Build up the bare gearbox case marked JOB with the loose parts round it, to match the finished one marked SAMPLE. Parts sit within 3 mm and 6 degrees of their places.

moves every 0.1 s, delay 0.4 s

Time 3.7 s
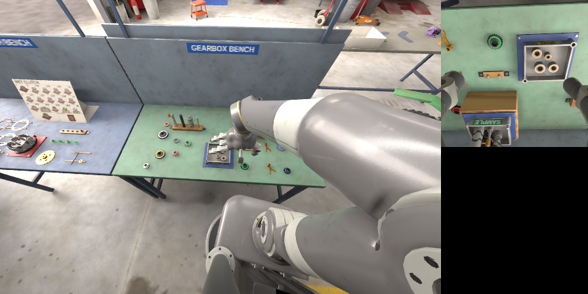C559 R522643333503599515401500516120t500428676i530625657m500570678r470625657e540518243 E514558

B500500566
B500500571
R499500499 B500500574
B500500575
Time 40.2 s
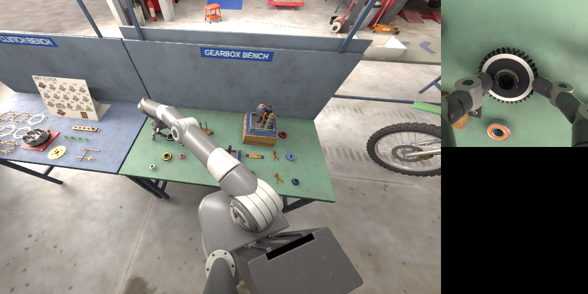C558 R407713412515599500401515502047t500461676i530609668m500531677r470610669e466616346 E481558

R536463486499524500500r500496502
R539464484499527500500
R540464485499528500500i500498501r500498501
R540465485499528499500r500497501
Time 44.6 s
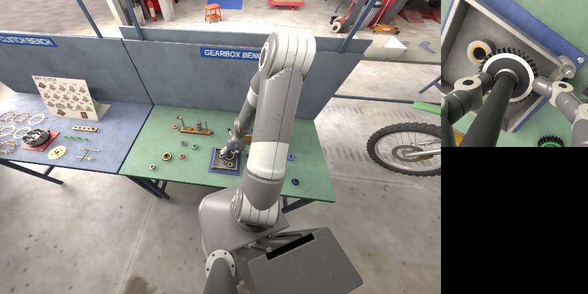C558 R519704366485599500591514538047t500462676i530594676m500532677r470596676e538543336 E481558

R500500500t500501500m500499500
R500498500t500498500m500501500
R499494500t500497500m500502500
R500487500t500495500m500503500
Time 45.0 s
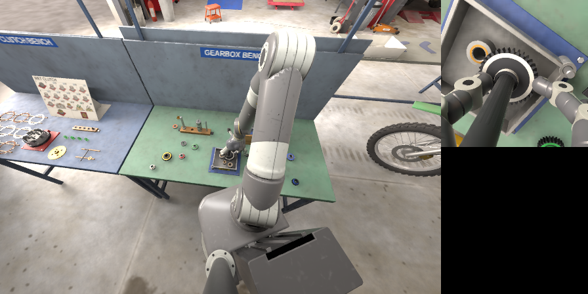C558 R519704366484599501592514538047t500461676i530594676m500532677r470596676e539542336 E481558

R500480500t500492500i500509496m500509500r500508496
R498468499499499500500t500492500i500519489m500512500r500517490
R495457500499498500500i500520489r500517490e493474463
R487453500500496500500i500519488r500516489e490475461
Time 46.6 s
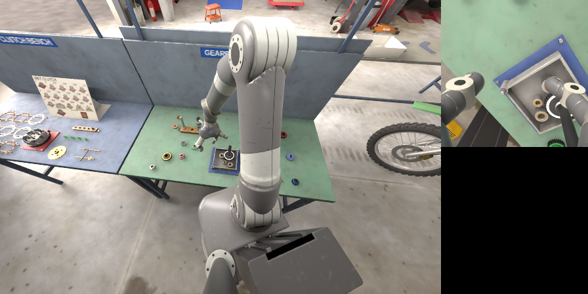C558 R477682369487599491570516570073t500452676i530624658m500547678r470624657e517535325 E481558

R450515503500487500500e472524516
R449514502500486500500
R450514502500486500500
R451514503500486500500
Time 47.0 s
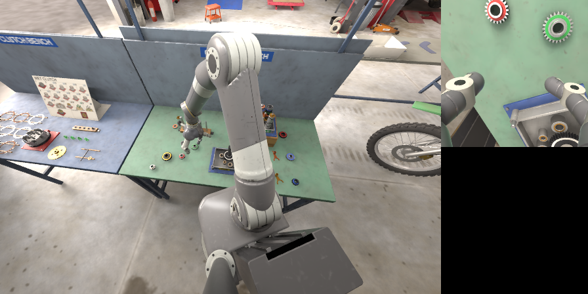C558 R455689370489599488553516583073t500452676i530623658m500547678r470624657e505544334 E481558

R450514503500487500500
R451514503500487500500
R454514502501488500500
R465511502501491500500
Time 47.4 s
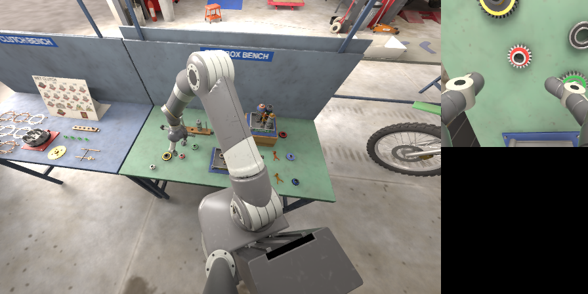C558 R432695371493599485534517593073t500452676i530623658m500547678r470624657e491556339 E481558

R478506501500494500500
R490502501500497501500
R497500501501499501500
hold
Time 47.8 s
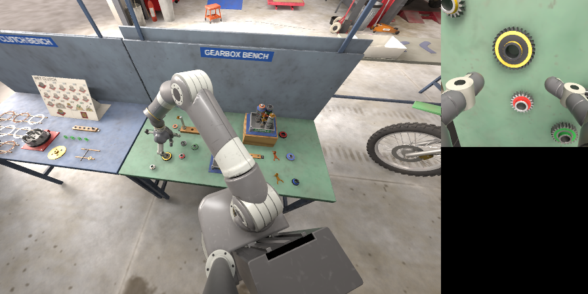C558 R413701372497599484517517597073t500451676i530623658m500547678r470624657e478570341 E481558

hold
R501506499500501500500t500504500m500496500
R501513499t500505500m500495500
R501518499500501500500t500505500m500495500
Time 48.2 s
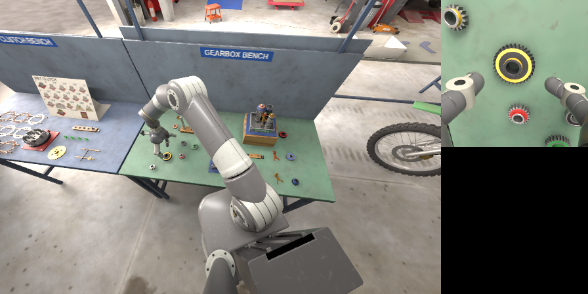C558 R410702373498599484514516598073t500451676i530623658m500547678r470624657e476572341 E481558

R500520500500502500500t500505500m500495500
R500519500t500505500m500495500
R500516499501501500500t500505500m500494500
R501511499t500505500m500494500
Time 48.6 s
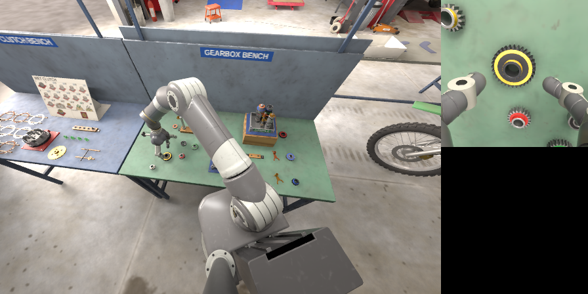C558 R411706372498599484515516597065t500455676i530623658m500543678r470624657e475574342 E481558

R501508500t500505500m500494500
R501506499t500505500m500495500
Rt500505500m500495500
Rt500506500
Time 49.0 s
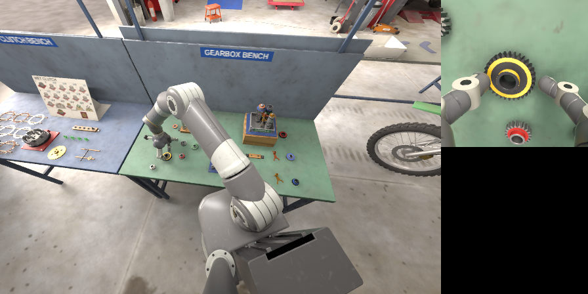C558 R410713373497599485517515597054t500460676i530623658m500537678r470624657e473578343 E481558

Rt500500499m500496501
Rt500499500m500496501
Rt500509498i500499500m500488498r500498502
Rt500520495i500496503m500476492r500493506
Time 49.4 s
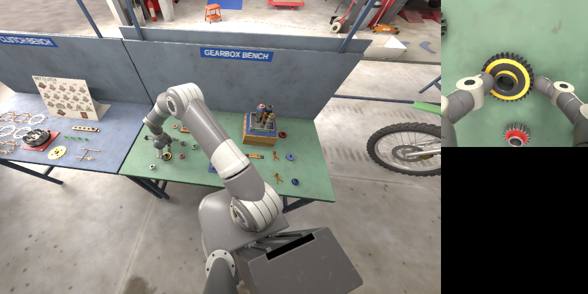C558 R410714373497599485517515597044t500465676i530623658m500532677r470624657e473579343 E481558

Rt500528491i500493506m500466486
Ri500493505r500492506
Rt500528491i500495504m500465486r500492506
Ri500495504r500492506
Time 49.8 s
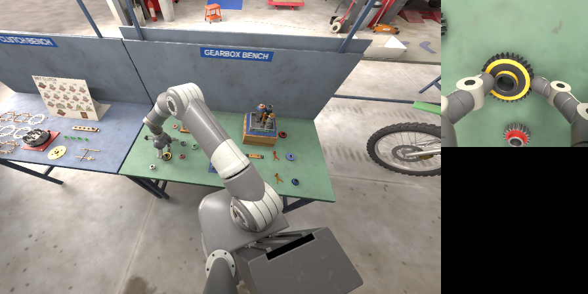C558 R410714373497599485517515597042t500465676i530619662m500529677r470622659e473579343 E481558

Ri500493505r500492505
R501503499i500495504r500492505
R501500499r500492505
R501496499r500492505
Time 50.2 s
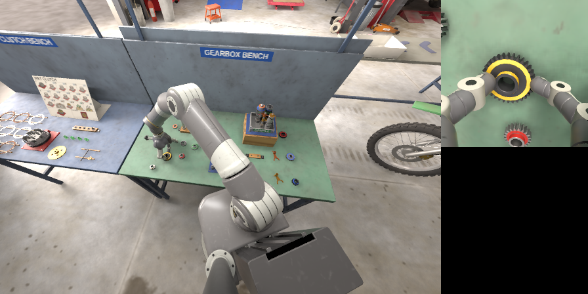C558 R410714373497599485517516597041t500465676i530614666m500529677r470613666e473579343 E481558

R502487499i500497502r500492505e507492501
R505478500r500492505
R513474501r500493503
R522474499
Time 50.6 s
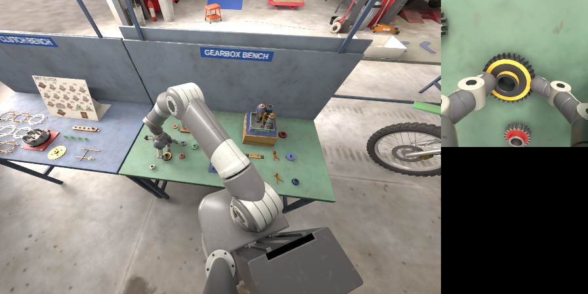C558 R411713372497599485517515597041t500465676i530609670m500529677r470607670e473578342 E481558

R535477499499501500500
R545480499r500497501
R549482499
R549482498
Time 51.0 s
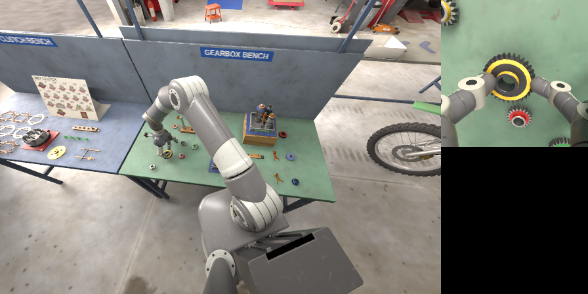C558 R416703372497599485517515597041t500465676i530606672m500529677r470597675e480569342 E481558

R549483498500501499500
R550483498
R550483498499501500500
R549483499
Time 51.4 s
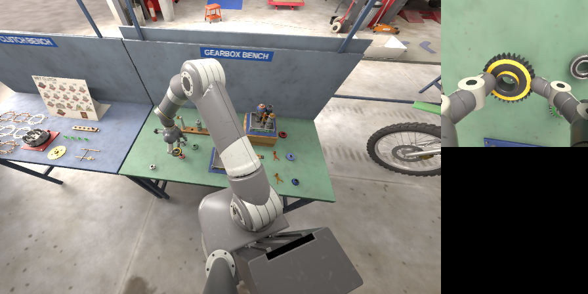C558 R437695371497599485518515597041t500465676i530606672m500529677r470595676e493555340 E481558

R550483499e532481490
R549483498e530482488
R549483498499501499500e528482486
R549482498
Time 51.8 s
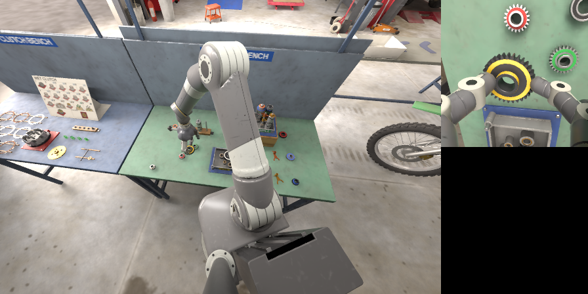C558 R459688371496599485520515597041t500465676i530606672m500529677r470595676e507545335 E481558

R549483499
R549483499
R550483499500501499500
R549484498
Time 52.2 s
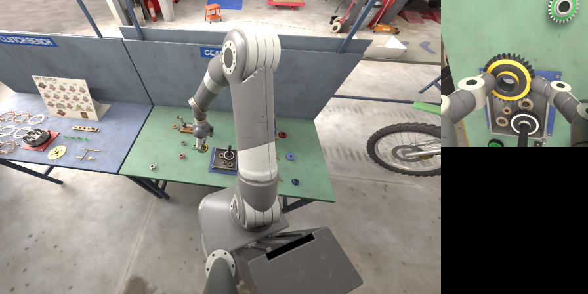C558 R480681370496599485520515597041t500465676i530606672m500529677r470595676e520536328 E481558

R546487498499501500500
R540490499
R530493500
R519496499
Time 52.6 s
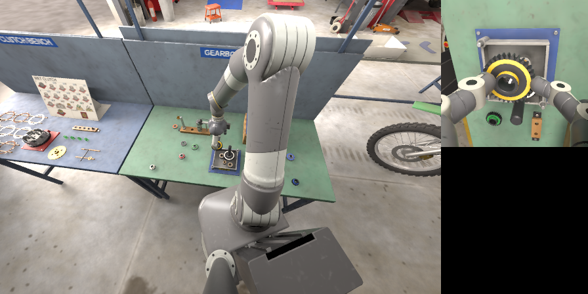C558 R502674369496599486521515597041t500465676i530606672m500529677r470595676e529530319 E481558

R508497500
R502498500
hold
R500500500
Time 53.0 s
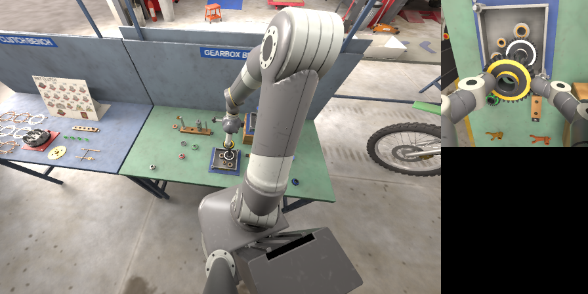C558 R516671368496599485522516596041t500465676i530606672m500529677r470595676e534528315 E481558

R500500500500500499500
R500503501
R499507501499500499500
R499510500
R499511500500500499500
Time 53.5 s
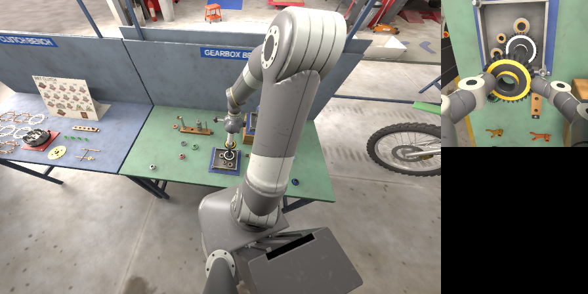C558 R516671368496599485522516596041t500465676i530606672m500529677r470595676e534528315 E481558

R500511500
R500513500
R500520500
R500527500
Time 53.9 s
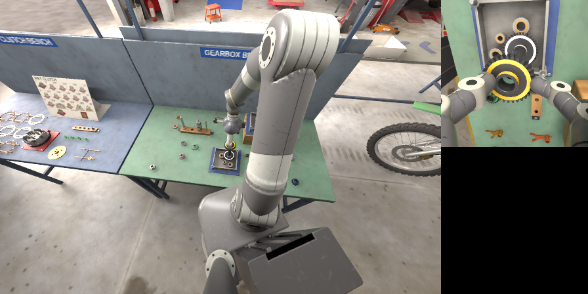C558 R516674368498599484522516596041t500465676i530606672m500529677r470595676e533530319 E481558

R500531500
R500532500e504518524
R500529500e503517521
R501523500
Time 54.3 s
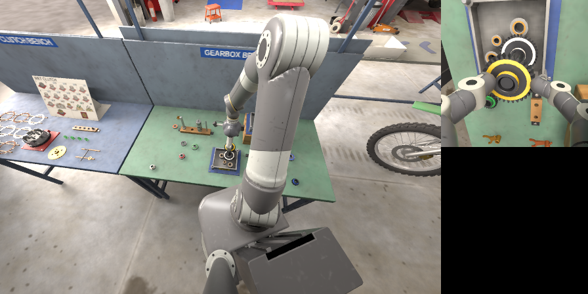C558 R516682369498599484522516596041t500465676i530606672m500529677r470595676e533534326 E481558

R500515500
R500509500
R500504500
hold
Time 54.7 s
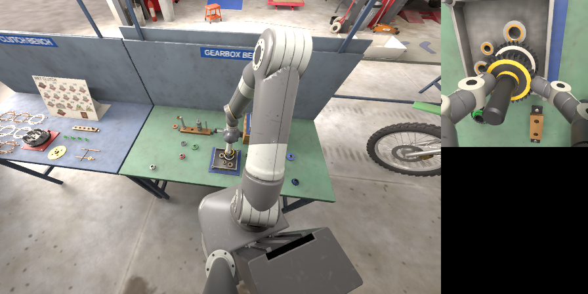C558 R516696368498599484522516596041t500465676i530606672m500529677r470595676e534542336 E481558

hold
Rt500514496i500501499m500482495
R500499500t500500499i500501500m500499500
R500497500t500498500i500501500m500501500
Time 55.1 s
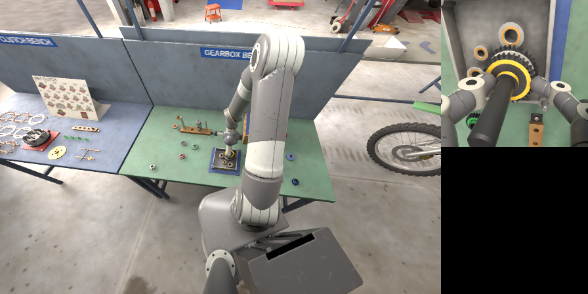C558 R516700369498599484522516596040t500465676i530606672m500529677r470595676e534544338 E481558

R500494499t500497500m500502500
R500487499t500496500m500503500
R500479499t500495500i500505497m500507500r500509496
R500466500i500512491r500519490
R499456501i500509494r500520489
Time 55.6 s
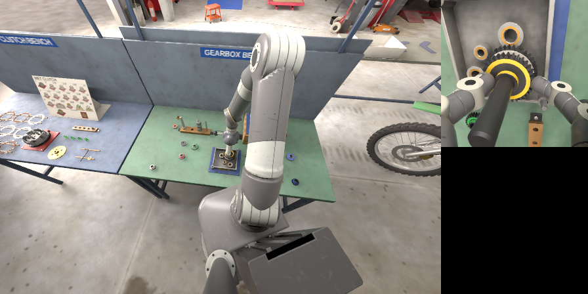C558 R516698369498599484522516596044t500464676i530606672m500531677r470595676e534543336 E481558

R495458506500501500500t500499500i500512490m500503501r500517488
R490468514501503500500i500510492r500512491
R481482526503505499500i500509493r500509493
R473494536504507499500
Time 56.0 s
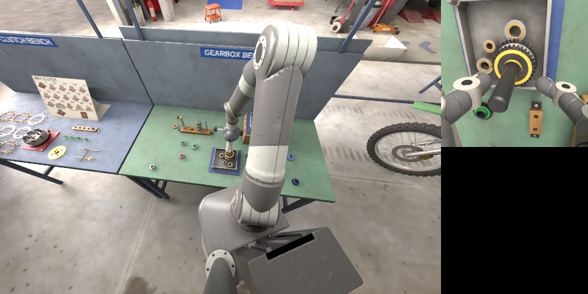C558 R516684369498599485522515596054t500460676i530613666m500537677r470611668e534534326 E481558

R469501541505507499500r500502498
R468504542506507499500i500502498
R468504542507508498500i500502498r500501499
R468504543507508498500
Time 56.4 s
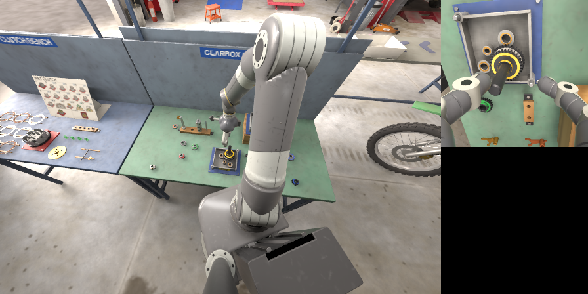C558 R508675380498599489530511595056t500459676i530623658m500539678r470623658e530533324 E481558

R468504543507508498500i500503497e480519520
R469505543507508498500i500503497
R469504541506508498500
R470504539506507498500
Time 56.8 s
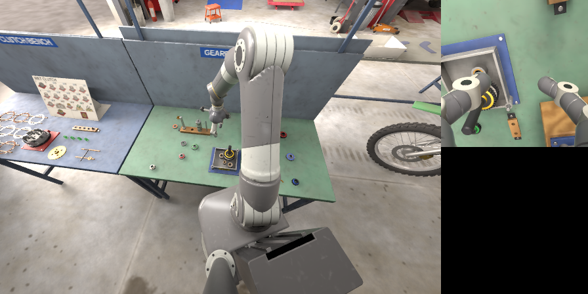C558 R494677398500600498541502591056t500459676i530622659m500539678r470624657e521540333 E481558

R477503531505505498500
R485502520504503499500
R494500510503502499500
hold
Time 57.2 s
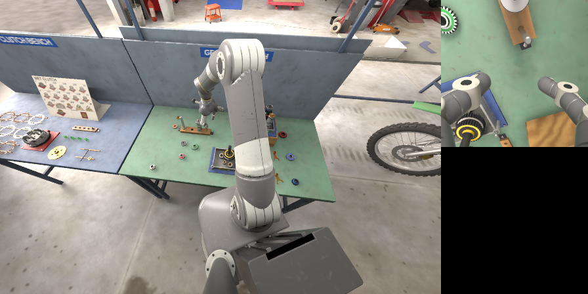C558 R481679417504600505551493586056t500459676i530622659m500539678r470624657e511550341 E481558

hold
hold
hold
R500503499t500504500i500502498m500495500
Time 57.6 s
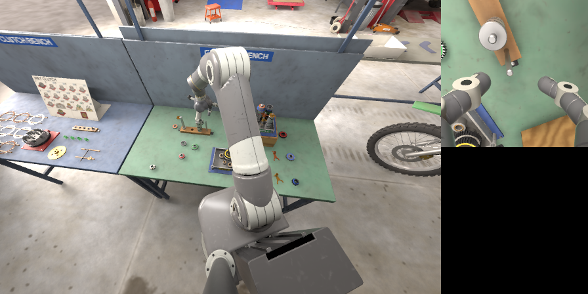C558 R477679422506599508554490583056t500459676i530622659m500539678r470624657e506553343 E481558

R500505499t500505500m500494500
R500506499t500505500
R500506500t500505500i500503497m500494500
R500507500t500505500m500494500
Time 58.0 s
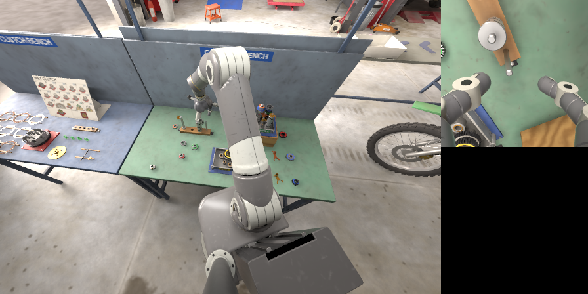C558 R477679422506599509554489583055t500460676i530622659m500538678r470624657e506553343 E481558

R500507500500500501500t500505500m500494500
R500508499t500505500m500494500
R500508499t500505500m500494500
R500507500t500505500m500494500
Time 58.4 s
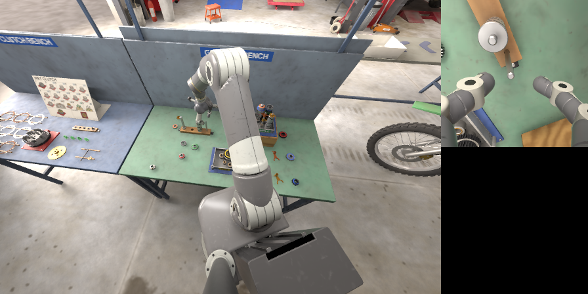C558 R477682422506599509554489584042t500466676i530621660m500531678r470624657e506554344 E481558

R500507500t500505500m500494500
R500506500t500505500m500494500
R500506500t500505500m500494500
R500504500t500505500m500494500
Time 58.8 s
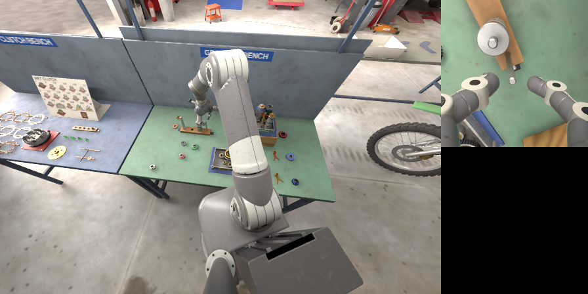C558 R477686422505599509554490584029t500471676i530621661m500524678r470624657e506556345 E481558

R500503500t500505500m500494500
R500503500t500505500m500494500
Rt500505500m500494500
R500501500t500505500m500494500
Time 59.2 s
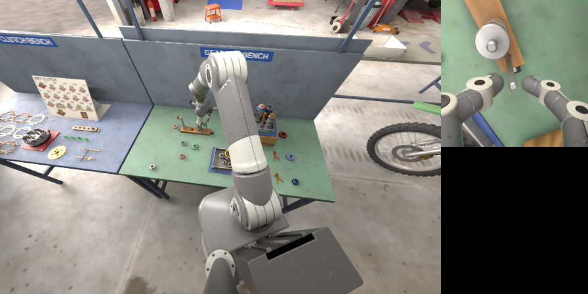C558 R477688422505599509554490583017t500477676i530621661m500517678r470624657e505557346 E481558

Rt500501500m500498499
Rt500507497i500502498m500488494r500497502
Rt500513494i500499501m500478488r500493506
Rt500518491i500495504m500471484r500493506
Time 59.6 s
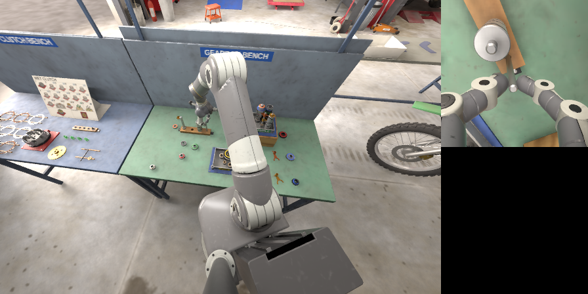C558 R477689422505599509554490584007t500481676i530621661m500512679r470624657e505557346 E481558

Ri500493505m500472485r500492506
Rt500517492i500492506r500492506
Ri500492506r500492506
Ri500492505r500492505
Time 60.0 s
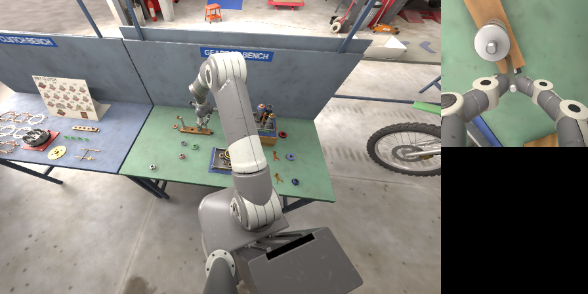C558 R477689422505599509554490584004t500483675i530618663m500510678r470619662e505558346 E481558

Ri500496503r500492505
R500498500r500492505
R500493500i500498501r500492505
R501485499i500500499
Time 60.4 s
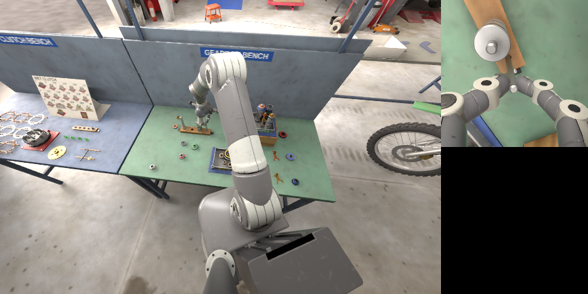C558 R477689422505599509554490584004t500483675i530609670m500510678r470610669e505558346 E481558

R502476497500501500500
R503470495500502500500i500497501r500499500
R506474487500505500500i500493504
R510482478500508500500i500492505r500499500
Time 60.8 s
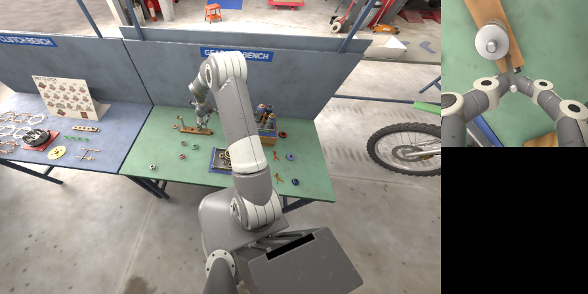C558 R477686422505599509554490584004t500483675i530605672m500510678r470600674e506556345 E481558

R516490467499512499500i500493503r500497501
R520494459499515499500
R522496454499517500500r500497501e508476473
R523497453500518500500i500498501r500498501e509477473
